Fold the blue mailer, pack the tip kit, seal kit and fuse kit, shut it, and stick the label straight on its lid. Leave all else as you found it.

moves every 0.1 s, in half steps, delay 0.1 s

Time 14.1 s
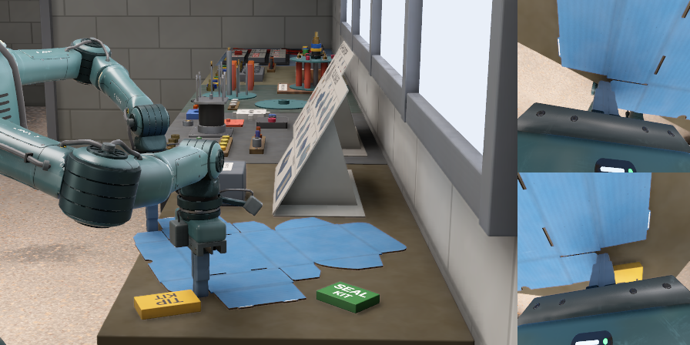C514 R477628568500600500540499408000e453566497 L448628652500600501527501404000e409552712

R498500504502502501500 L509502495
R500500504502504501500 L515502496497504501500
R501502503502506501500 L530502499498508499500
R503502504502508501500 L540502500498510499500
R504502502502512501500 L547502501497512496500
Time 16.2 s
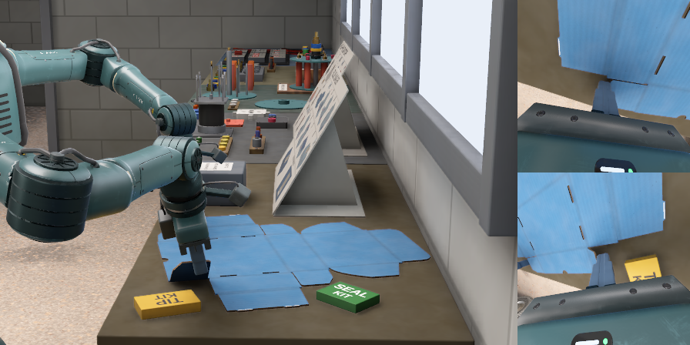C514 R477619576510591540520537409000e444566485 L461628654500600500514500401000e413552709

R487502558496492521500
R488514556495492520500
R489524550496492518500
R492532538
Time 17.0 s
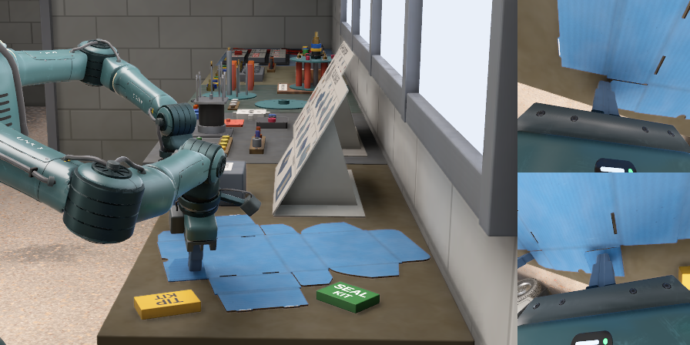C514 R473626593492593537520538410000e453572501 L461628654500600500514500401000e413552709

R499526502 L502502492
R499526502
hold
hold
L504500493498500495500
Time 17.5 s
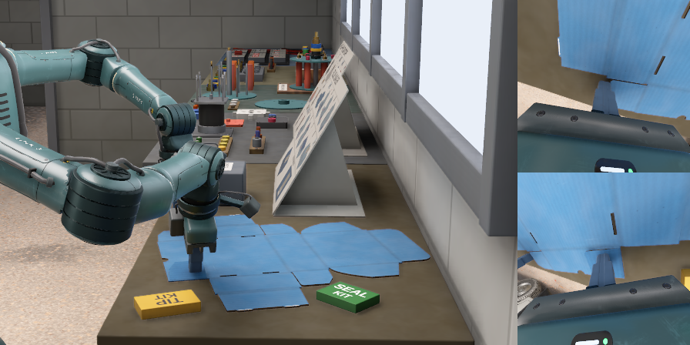C514 R473627593493592538520538410000e453572501 L461628654500600501515501401000e414552708

L504500493499500488500
L504498491499500479500
L504494491497498474500
L505490489488496474500
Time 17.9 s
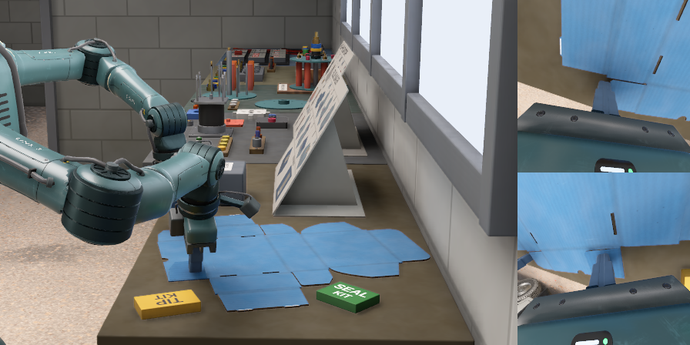C514 R473627593493592538520538410000e453572501 L461627654511599502516501401000e412552710

L504486487478494476500
L504482482470494480500
L506476479462496486500
L507470472462498492500
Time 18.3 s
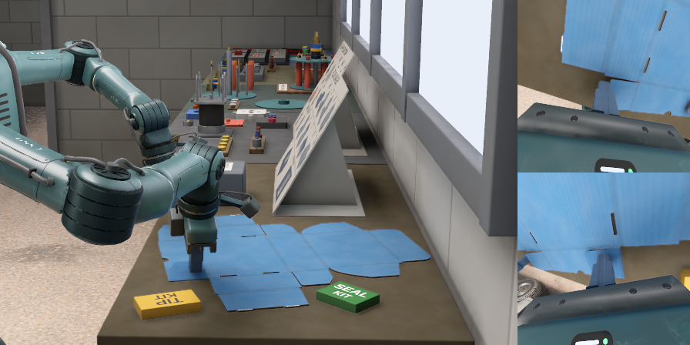C514 R473627593493592537520538410000e453572501 L461625653526596490520484403000e404553716

L510468462466500497500
L512474448472504502500
R496526504499500502500 L513486437479506507500
L517492444488506514500e546498476
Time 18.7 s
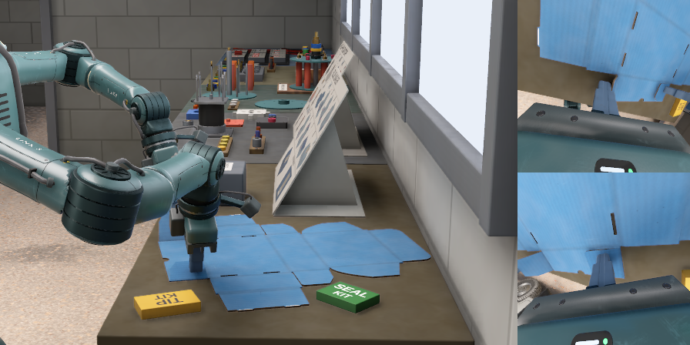C514 R474627593493592538520538410000e453572501 L463618644525591468519463409000e400554717

L514500444493506519500e557494466
L515510443496508521500
L512520448498508517500
R497522501 L511528459498506513500
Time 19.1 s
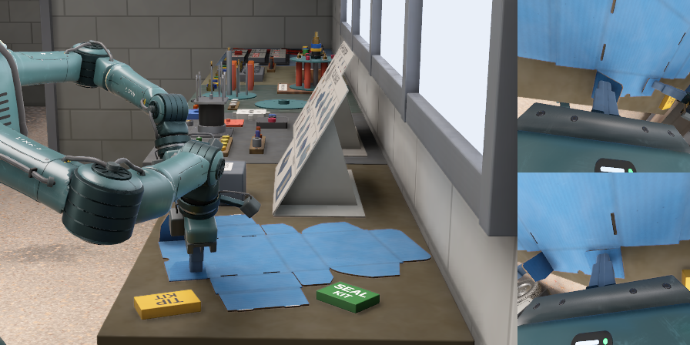C514 R474627593493592538520538410000e453572501 L465620632511593464519463409000e412554709

R496514498 L509534469
R499496493 L507530481499500502500
R502476483497502501500 L503524490
R505448471494502499500 L502514496
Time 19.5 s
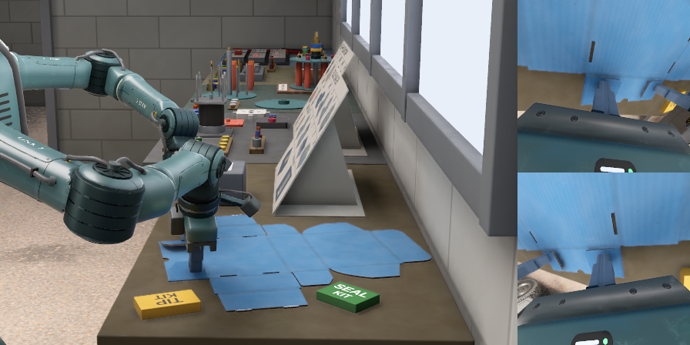C514 R473626592492593537520537409000e453572501 L467625628508593463519462409000e416557706

R508432466486500497500
R515428465478500496500
R523434462471500495500
R540454451468500493500
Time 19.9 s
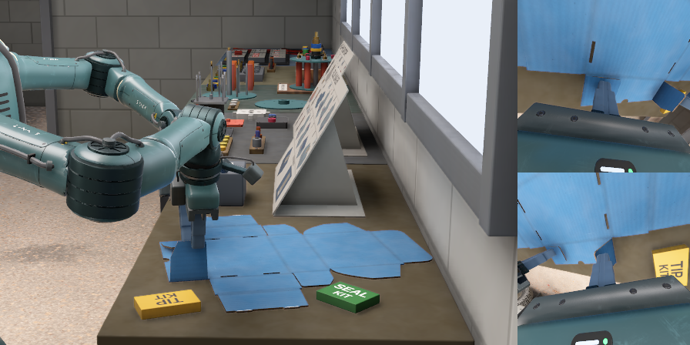C514 R476610584496597523520523405000e455562500 L467625627508593463519462409000e417558705

R559480444470498494500
R580502451477496497500
R596516465483496498500e516486530
R606526479490496497500
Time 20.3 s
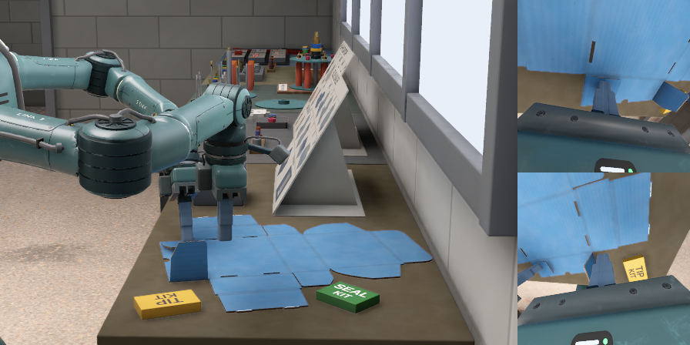C514 R492609574498600505522505403000e458557504 L467625627508593463519462409000e417558705

R612528491495494497500
R610532494496494498500
R605536496496494498500
R585548500497496496500 L499508502
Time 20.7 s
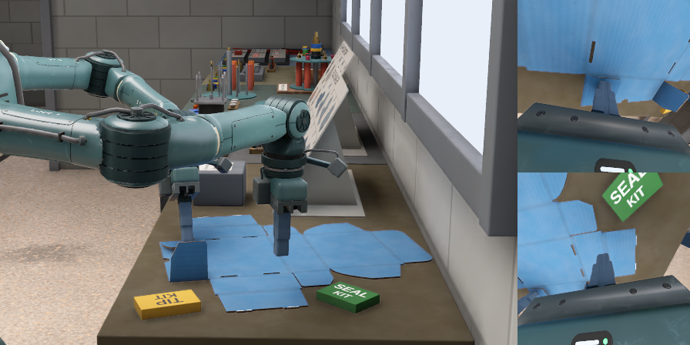C514 R514614572499600501526502403000e462558517 L467625627508593463519462409000e417558705

R562560502 L498504504
R532562503499498497500 L496490512502500501500
R513556504 L494472521504500502500
R503542504 L493448532508500502500
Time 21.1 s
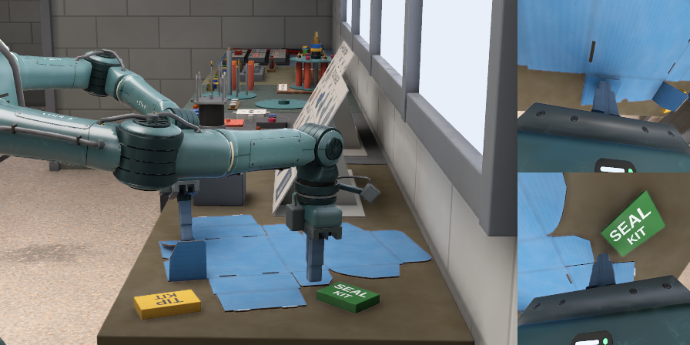C514 R523626573500600500527500404000e463563526 L466623629507593464519463409000e415556707

R501524503 L493434537514500503500
L499428542522500504500
R500510500 L506436546530500508500e509444491
L521460562531500509500e514456485
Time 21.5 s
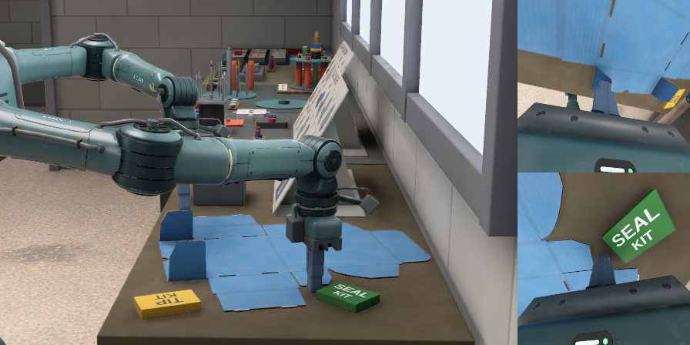C514 R523628573500600500527500404000e463564527 L466609638505598478520478405000e415547707

L538482577530502506500e511470487
L559504579522504504500
L577516570516504504500
L593526560510504503500
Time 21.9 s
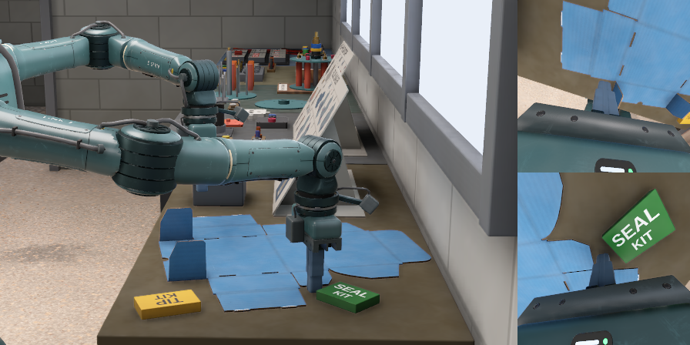C514 R523628573501600500527500404000e463564527 L477608653501600495519495402000e419544704

L599528552507506499500
L598530546505506498500
L594536544505506498500
L575548533504504500500
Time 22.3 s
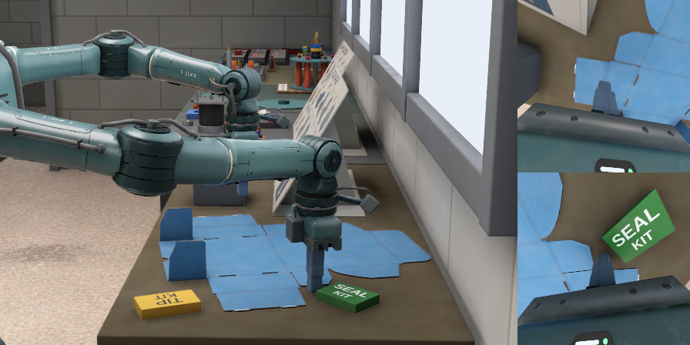C514 R523628573500600500527500404000e463564527 L497614663500600499515499401000e428549693

L553558520
L530560508503502499500
L513554500
L504538497
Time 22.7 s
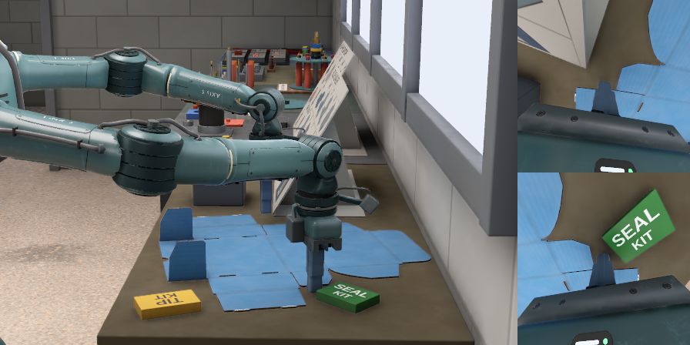C514 R523628573500600500527500404000e463564527 L503624666499600500513500401000e432554685

L501522498
L503510499
hold
hold
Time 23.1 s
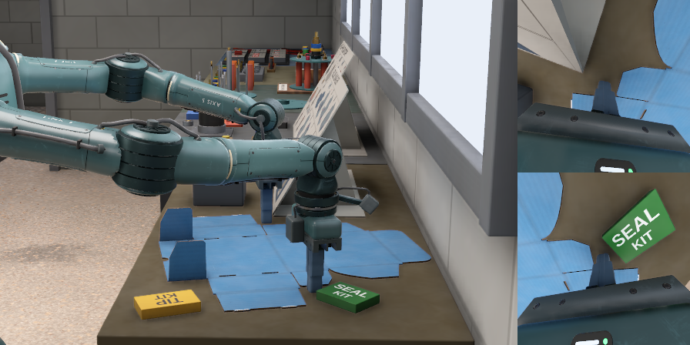C514 R523628573501600500527500404000e463564527 L504628665499600500513500401000e433557684

R499508502 L504504497
R497506505500502500500 L505502494
R497504510 L508502488499502497500
R495502515501504503500 L508502484
R493500519 L506502483500502500500
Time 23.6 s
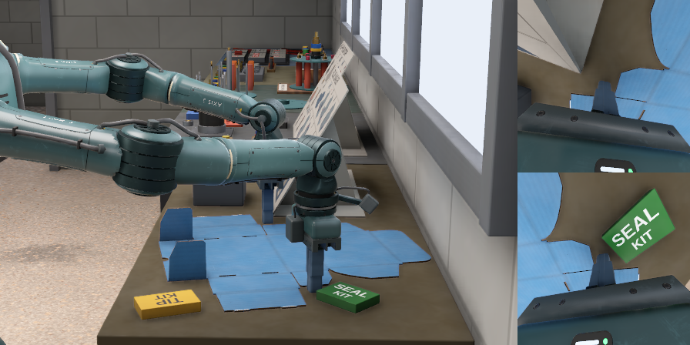C514 R523628573501600500526499404000e463564528 L505628664500600500513500401000e433557683

R495500515 L506500483500502500500
R498500508 L504500484
R499500506 L503500490
hold
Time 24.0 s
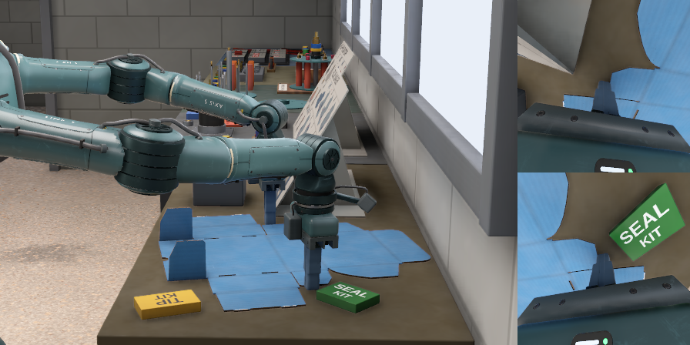C514 R522628576500600500525500403000e464564529 L505628662500600501512501401000e434557681

hold
hold
R499500506503500495500
R499498506504500488500
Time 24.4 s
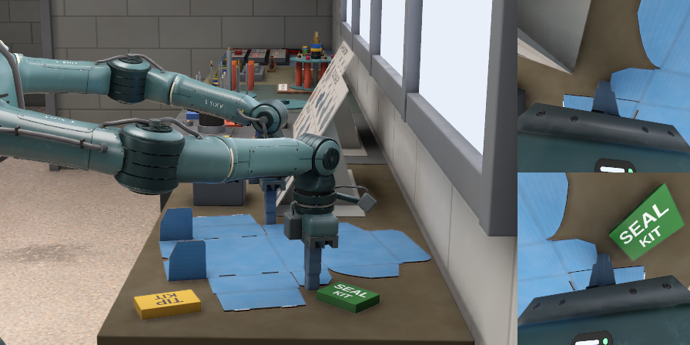C514 R522628576501600500525499403000e463564528 L505628662500600501512501401000e434557681

R498496508507502481500 L500502491
R498494508512504477500
R497492510518506478500
R498490513524506483500
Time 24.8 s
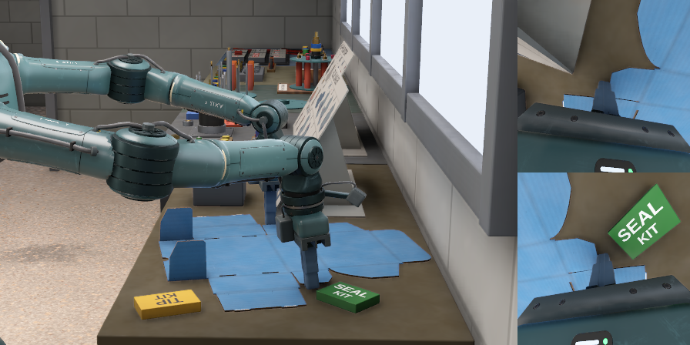C514 R522627576516599506522502402000e462564518 L505628662500600501512501401000e434557681

R497484514530506493500 L499502493
R496478516536506500500
R496472522536502504500 L500502496497502501500
R495470529533500505500
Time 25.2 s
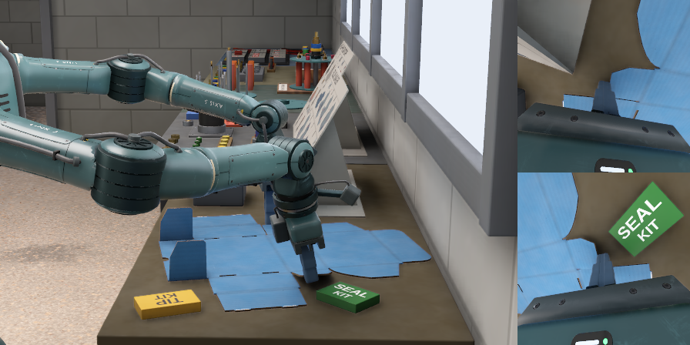C514 R522624577519595523518520404000e459566511 L505628662500600501512501401000e434557681

R492472538527498509500 L500502496
R489478548522496511500
R489488557513496513500 L500502496
R490492555505494516500
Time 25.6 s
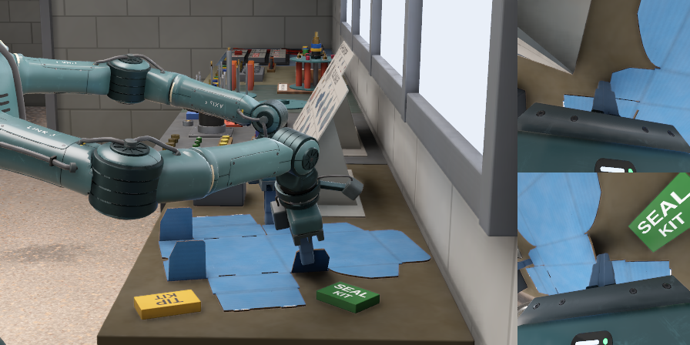C514 R520619585512591539517537409000e458567510 L505628662500600501512501401000e434557681

R491500554497492519500
R491508554495492520500
R491520549496494518500
R490530542496494512500
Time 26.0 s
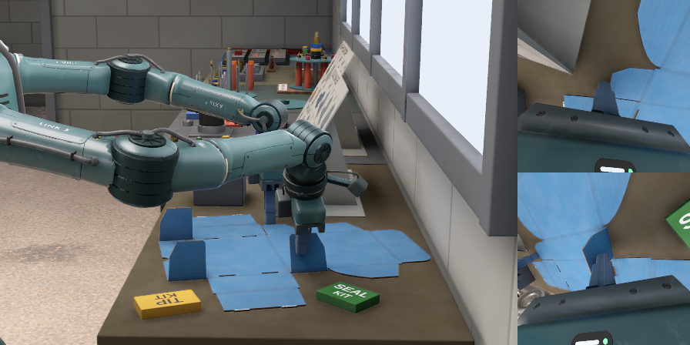C514 R518620597496592538517538409000e463567526 L505628662500600500512500401000e434557681

R494534530497496505500 L499502497
R496536522 L500502496
R498532513
R499526506 L501500494
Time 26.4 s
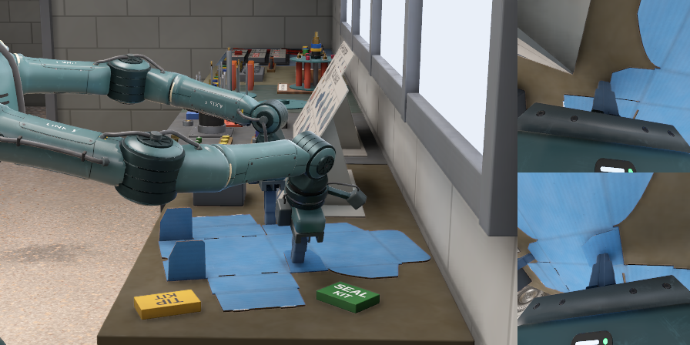C514 R517626602493593537517537409000e463569533 L505628662500600500512500401000e434557681

R500524504
R501526503 L502502492
hold
R499526502
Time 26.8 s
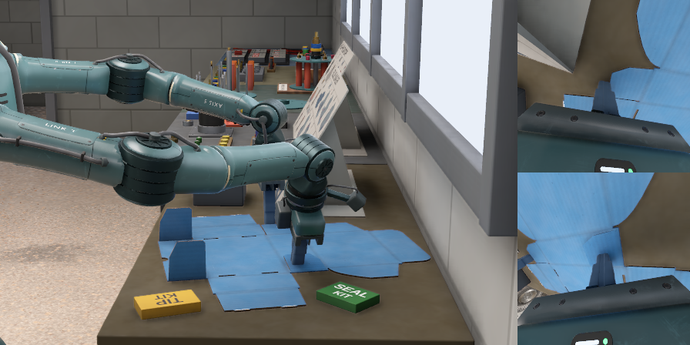C514 R517626602494593537518537409000e463569533 L505628662500600501512501401000e434557681

hold
hold
L504500493498500495500
L504500493499500488500
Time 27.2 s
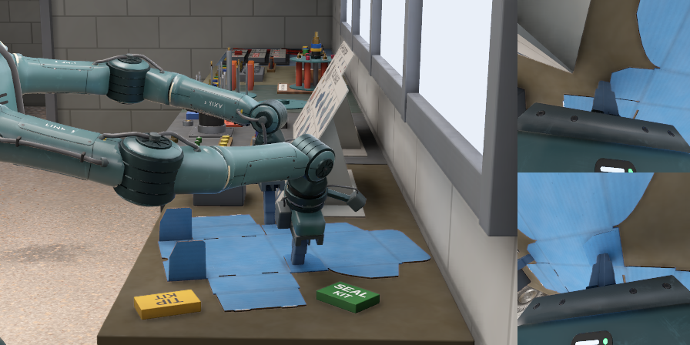C514 R517626602494593537518538409000e463569533 L505628662501600501512501401000e434557682

L502498492499500479500
L503494490497498474500e472482551
L502492487486494473500e469482554
L503490486476492477500e465494552
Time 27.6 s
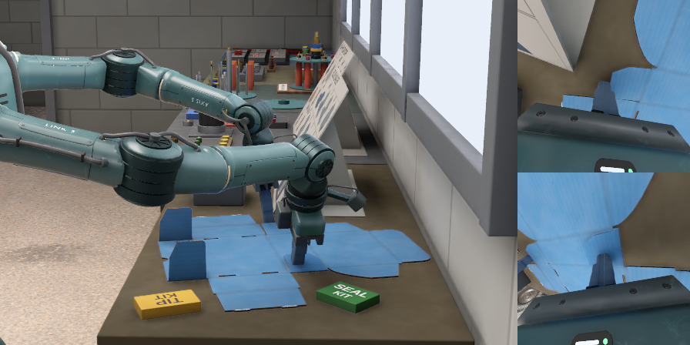C514 R517626602494593537518538409000e463569533 L505627662518598500515497401000e429554691

L504484482469494482500
L504478478463496488500
L506472470463500493500
R498526504 L509472460468502497500
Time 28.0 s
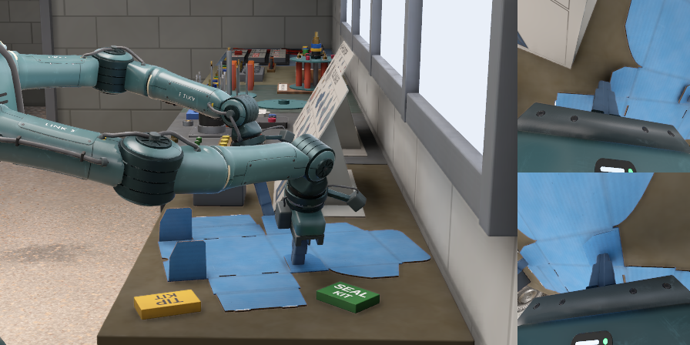C514 R517626602494593537518537409000e463569533 L505622660528594479518474405000e422556700

R498526504501502503500 L511478447474504503500
L511490436481506511500
L515496443489508517500
L515504443495508520500
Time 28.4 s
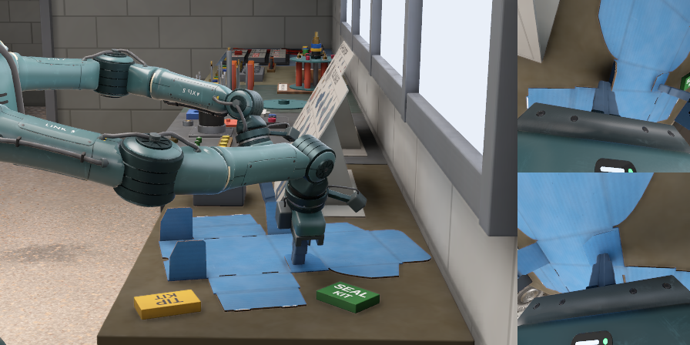C514 R517626602494592538517538409000e463569533 L507618648521592466517462409000e427557694

L514514444496508521500
L513524451498506517500
R498520499 L511532461499504511500
R499512497 L508536470500502504500
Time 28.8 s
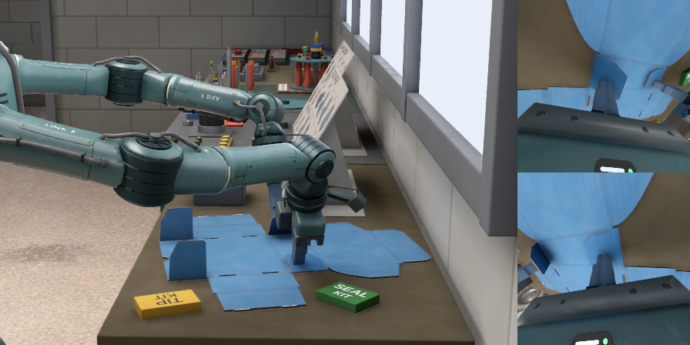C514 R517626602494592538517538409000e463569533 L509622638508593463517463409000e434560681

R499492488497500501500 L506530483
R503468477496500500500 L504520491
R507440468490500497500 L501512498500500500500
R506424465484500496510
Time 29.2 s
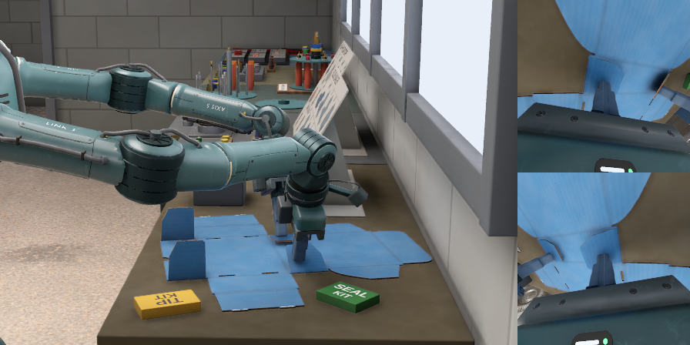C514 R517622599494593536517536408000e463568531 L510626635507593463517463409000e435562678

R493428474478500496508
R476436481475500497517
R452458489475500497500
R434476489477500497524
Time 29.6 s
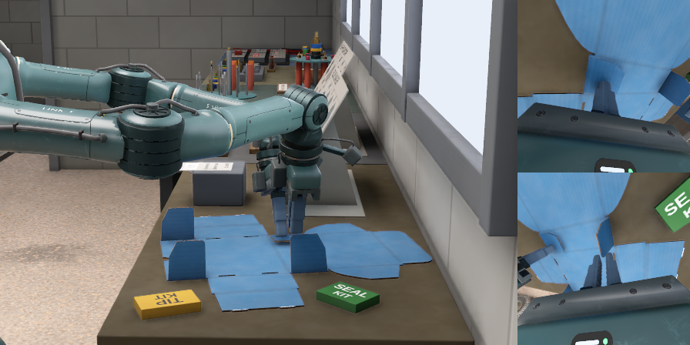C514 R514607594497598521518521404014e464559528 L510626635507593463517462409000e435562678

R422494486479498498500
R417498488481498497521
R416500490483500498500
R414500493487500500520
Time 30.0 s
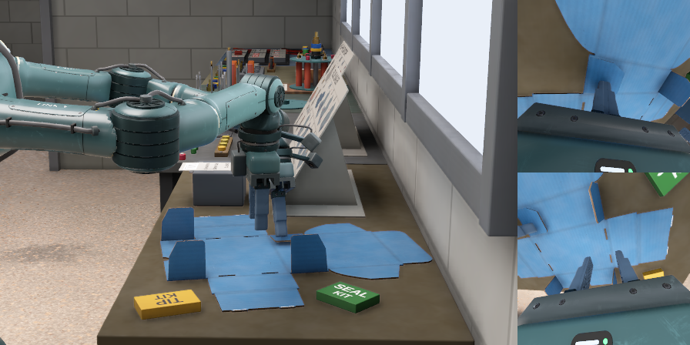C514 R498606591500600506519506402047e464555522 L510626635507593463517462409000e435562678

R411502500491500500500
R412504506496500500520
R410504511497500501500 L499506502
R411506512499500502520 L497500505
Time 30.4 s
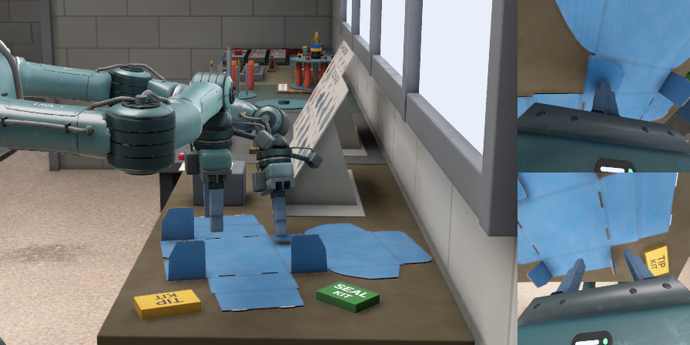C514 R479606592501600501518500402076e463555518 L510626635507593463517462409000e435562678

R411508514 L496482516502500501500
R417512515499500502519 L495462529504500502500
R432524520e505506518 L494440535512500504500
R449538522499500502510 L493428532518498504510
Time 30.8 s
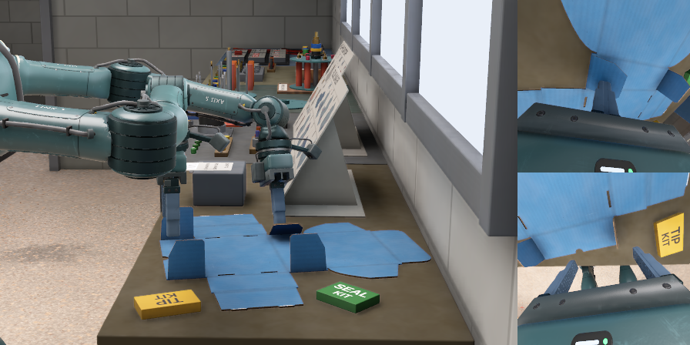C514 R460609595501600500518500402105e463556519 L509619640506594467517466408000e434558681

R468550520 L496430518524488505509
R484556514 L497440501527478509519
R496546509 L497464487524466510500
R501528503 L496484485520456510522
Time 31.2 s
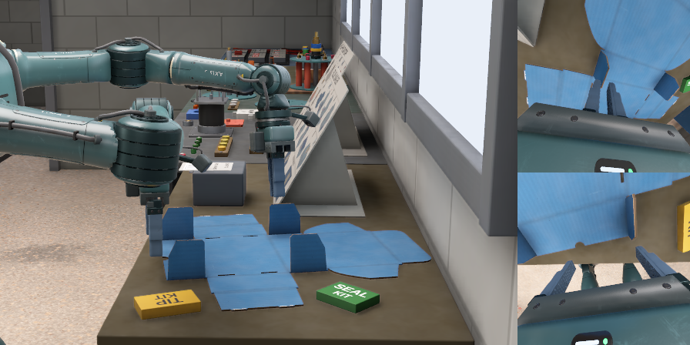C514 R456619598500600500518500402110e463561523 L508606641504599485532484407021e436548678

R502512501 L495496484520450510500
L495498482518446509520
L495504478513442506500
L495508475508440506519e507494468
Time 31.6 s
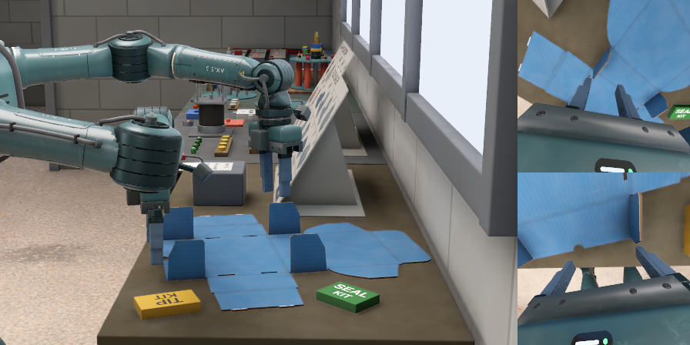C514 R456621598500600500518500402110e463562523 L507606638501600497562497421049e438546672

L497510470503438504500e509496469
L498510468500436500518
L498516468500436500500
L497520470500436500519
